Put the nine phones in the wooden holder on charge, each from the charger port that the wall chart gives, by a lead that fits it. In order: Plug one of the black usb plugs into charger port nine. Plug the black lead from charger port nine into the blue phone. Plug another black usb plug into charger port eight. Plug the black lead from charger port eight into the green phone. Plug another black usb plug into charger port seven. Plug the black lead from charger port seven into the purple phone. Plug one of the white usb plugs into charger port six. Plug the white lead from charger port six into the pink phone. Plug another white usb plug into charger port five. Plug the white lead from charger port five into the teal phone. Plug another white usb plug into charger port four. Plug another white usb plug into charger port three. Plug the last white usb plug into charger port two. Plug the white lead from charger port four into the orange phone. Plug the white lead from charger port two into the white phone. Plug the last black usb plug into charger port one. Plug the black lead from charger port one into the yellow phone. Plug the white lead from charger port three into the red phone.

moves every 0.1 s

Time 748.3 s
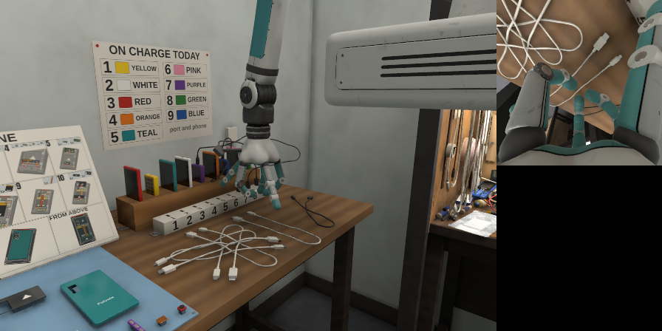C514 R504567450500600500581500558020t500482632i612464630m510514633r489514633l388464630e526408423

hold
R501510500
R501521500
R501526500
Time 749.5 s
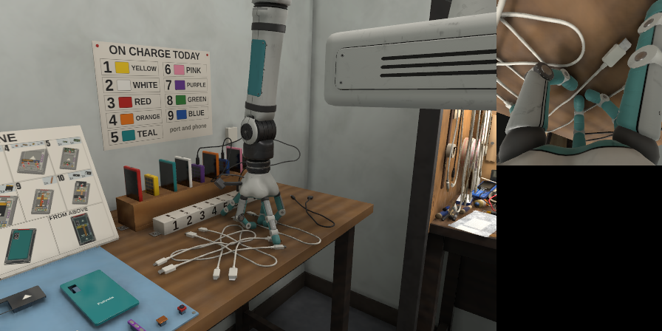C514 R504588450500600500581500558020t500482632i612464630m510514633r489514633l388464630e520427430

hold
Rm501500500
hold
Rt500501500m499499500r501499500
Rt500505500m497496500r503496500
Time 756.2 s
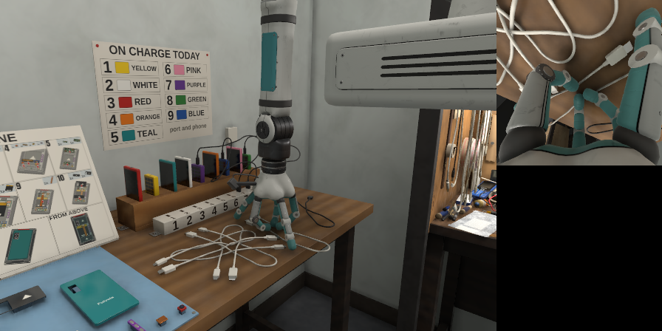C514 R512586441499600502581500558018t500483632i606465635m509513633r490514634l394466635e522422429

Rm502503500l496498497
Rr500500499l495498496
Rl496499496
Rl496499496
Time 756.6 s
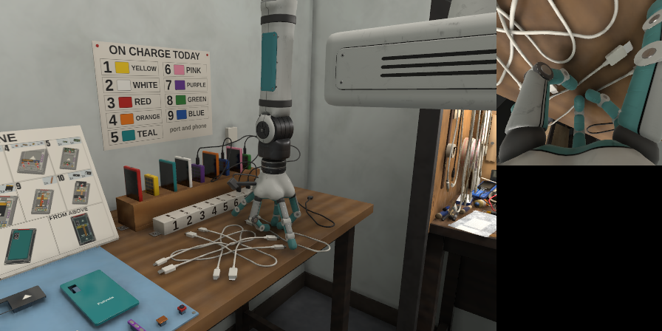C514 R512586441499600502581500558021t500482633i612463629m511515633r489515633l391465633e522422429

Rl496499496
Rl498499498
Rl498499498
R501495500499500500500l498499498
R501482500498500499500
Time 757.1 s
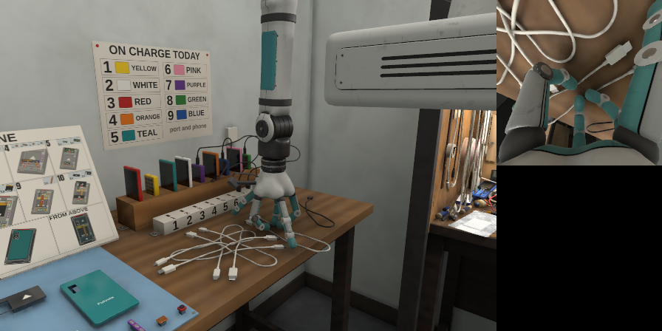C514 R512584441499600501581500558021t500482633i612463629m511515633r489515633l392465633e522422429

R501469500l496499496
R501459499
R501462499
R501478500l498499498
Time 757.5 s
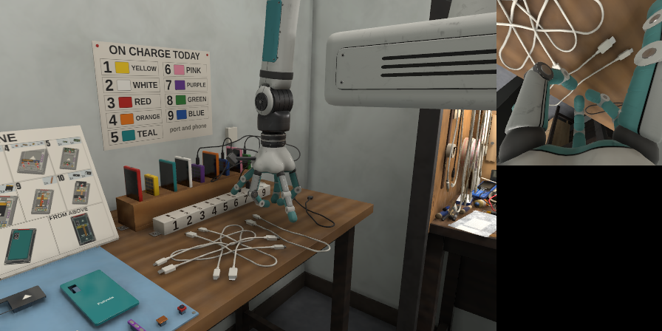C514 R512569441500600500581500558020t500482633i612463629m511515633r489515633l392465633e527408423

hold
hold
Rl496499496
hold
hold
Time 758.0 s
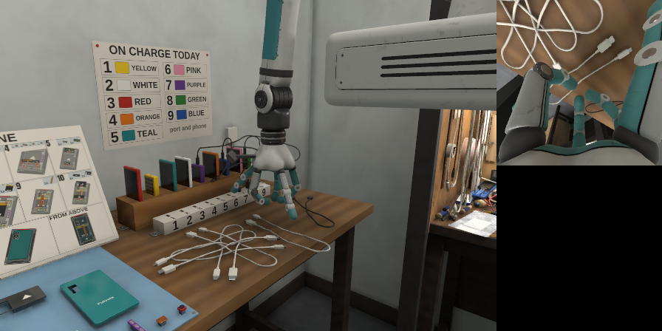C514 R512569441500600500581500558020t500482633i612463629m511515633r489515633l392465633e528407423

Rl498499498
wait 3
R498485502501504500500
R493473506501507501500
R485478513500508501500
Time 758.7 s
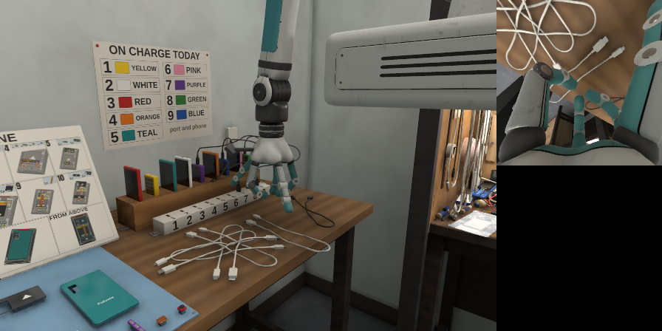C514 R510563443499600501584500554020t500482633i612463629m511515633r489515633l392465634e529403420

R480494517500508500500
R483509515500507499500
R491517508499505499500
R498513503
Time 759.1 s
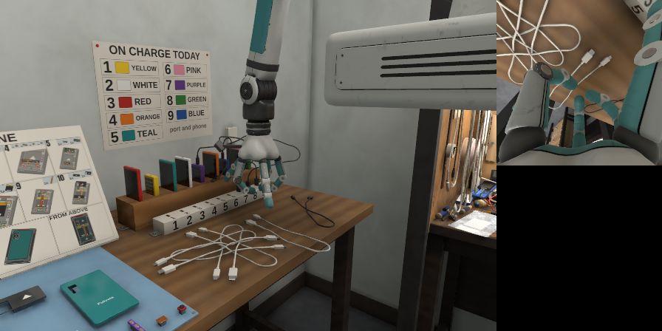C514 R504566448500600500589500545020t500482633i612463629m511515633r489515633l392465634e527407422

hold
hold
hold
hold
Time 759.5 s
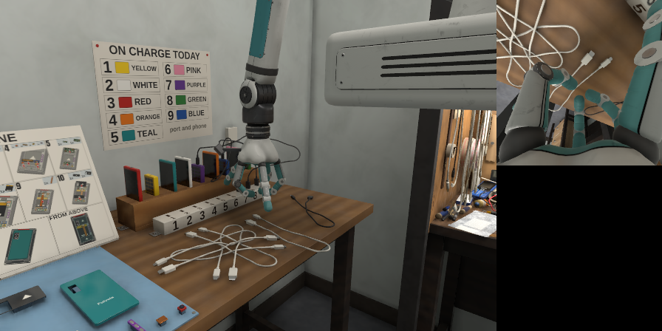C514 R504567449500600500589500545020t500482633i612463629m511515633r489515633l392465634e526408422

hold
hold
R501510499500496501500
R501521499500492501500
R502526500500491500500
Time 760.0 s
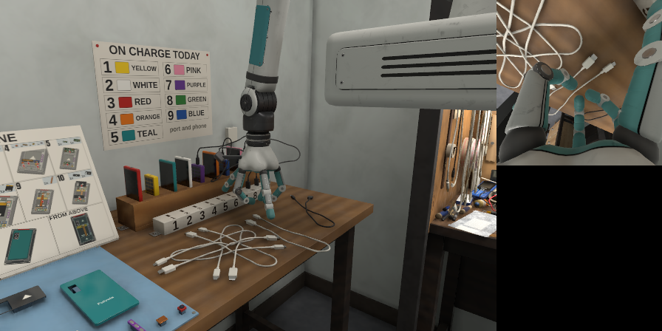C514 R504573449500600500586500551020t500482633i612463629m511515633r489515632l392465634e525412424

R502526500500491500500
R502525499
R501524499501498500500
R500520500
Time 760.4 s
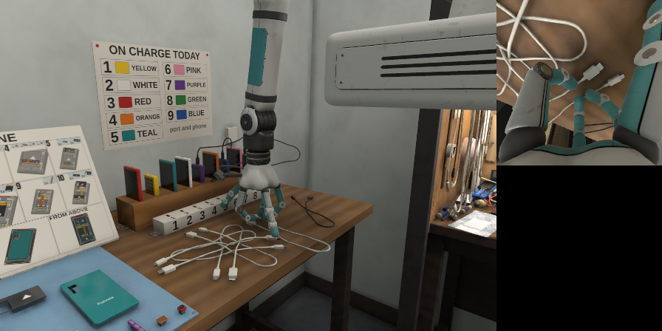C514 R504584448500600500582500557020t500482633i612463629m511515633r489515632l392465634e521421428

R501517500
R501512500
R502507500
R501503500
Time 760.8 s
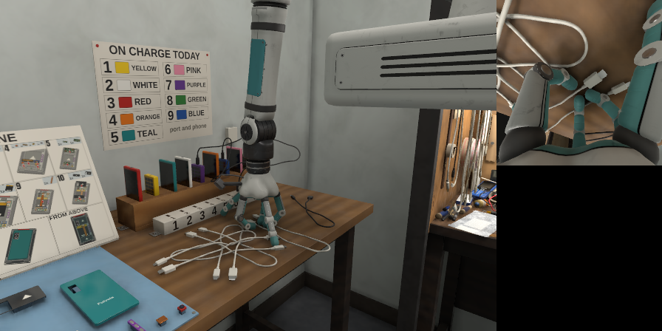C514 R504588449500600500582500557020t500482633i612463629m511515633r489515632l392464633e520426430

Rl496499497
hold
Rl496500496
Rl496499496
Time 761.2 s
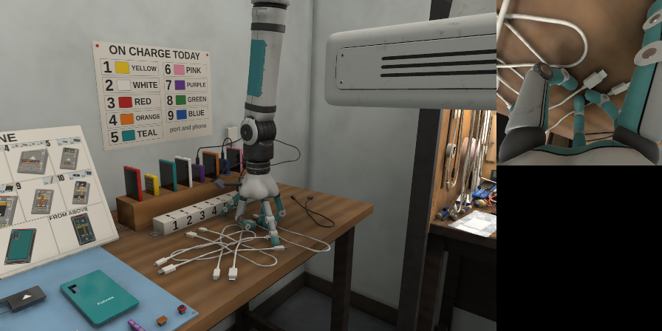C514 R504588449500600500582500557020t500482632i612463629m510514633r489515632l388464630e520427430

Rt500501500l498500498
hold
Rm499499500r501499500
Rt500504500m497496500r503496500
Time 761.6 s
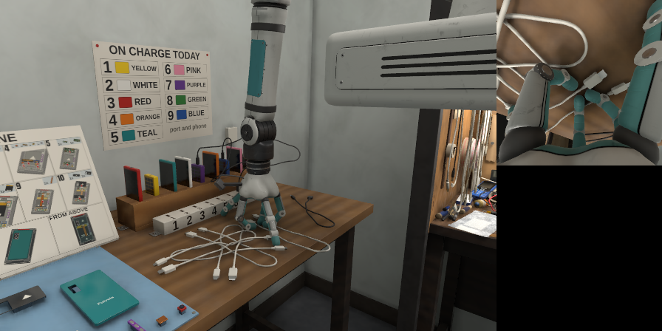C514 R504588449500600500582500557019t500483632i612463629m510514632r490514632l387464629e520427430

Rt500505500
Rm497496500r503496500
Rt500504500m497496500r503496500
Rt500504500m497496500r503496500
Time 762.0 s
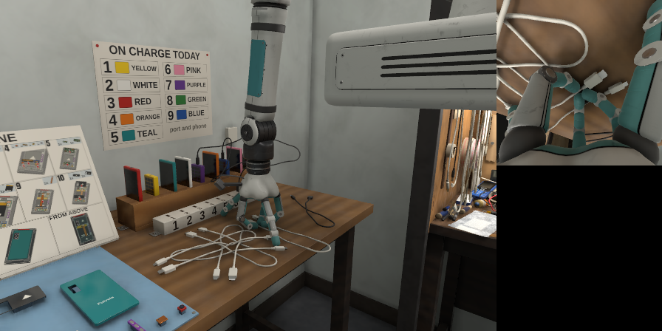C514 R504588449500600500582500557008t500488632i612463629m507509632r493509632l387464629e520427430

Rt500504500m497496500r503496500
Rt500504500m497496500r503496500
Rt500505500m496496501r504496500
Rt500505500r505495501
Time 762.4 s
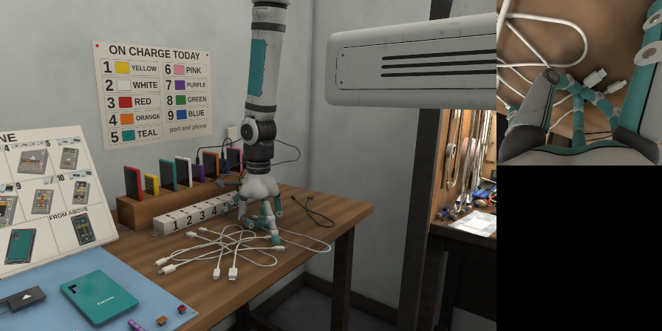C514 R504588449500600500582500557002t500492634i612463629m506506634r493507634l387464629e520427430

Rt500504499m499501499r505495501
Rt500500498r506494499
Rt500505496m495496497r505496496l501500501
Rt500506495i498501503m494494496r505496495l503501503
